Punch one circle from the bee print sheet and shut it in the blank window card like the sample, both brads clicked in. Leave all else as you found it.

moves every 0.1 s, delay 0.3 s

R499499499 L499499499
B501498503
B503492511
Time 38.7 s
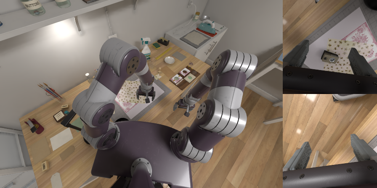C560 R573685323500600500401500513094e568560310 L505668337499600499401499513094e483550309

B505485521
B508477532
B511470541
B514463551
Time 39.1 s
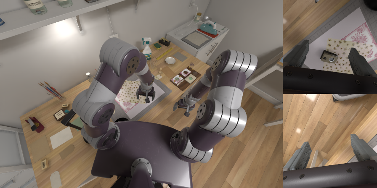C560 R573685323500600500401500513094e569560310 L505668337500600499401500513094e484550309

B517458559
L501500500 B519454565
B521451570
B522447575
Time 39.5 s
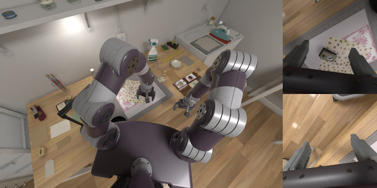C560 R573685323500600500401500513094e568560308 L505668337500600499401500512094e483550309

B523446577
B523445579
B523446577
B523446577
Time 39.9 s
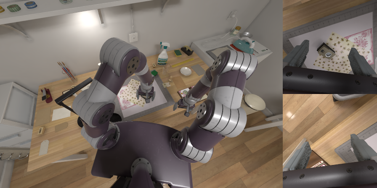C560 R573685323500600500401500513094e567560307 L505668337500600499401500512094e482550309

B521449572
B519452567
B517457561
B515462554
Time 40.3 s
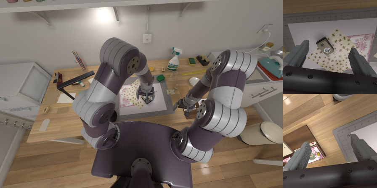C560 R572686323500600500401500513094e566560307 L505668337499600499401499512094e482550309

B513468546
B510474536
B507482525
B504489515
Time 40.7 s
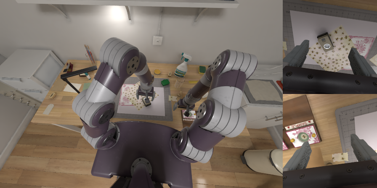C560 R572686323500600500401500513094e567560310 L504668337499600499401499512094e483550309

hold
hold
hold
hold
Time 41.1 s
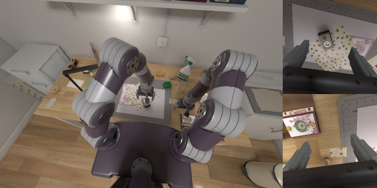C560 R572686322500600500401500513094e567559309 L504668337499600499401499512094e482550308

hold
R484492509491497501500 L497497511503513499500
R467483518482493502500 L494494523506526499500
R460479522481491501500 L491492528506530498500
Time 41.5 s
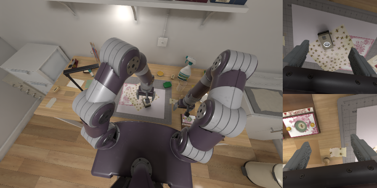C560 R573685323500600500401500513094e569560310 L505668337499600499401500512094e484550309

R458478522483491501500 L492492527506531497500
R459478520487492500500 L494492526506531496500
R459479518491491500500 L495492525506530496500
R458479516496491501500 L495493524506530496500
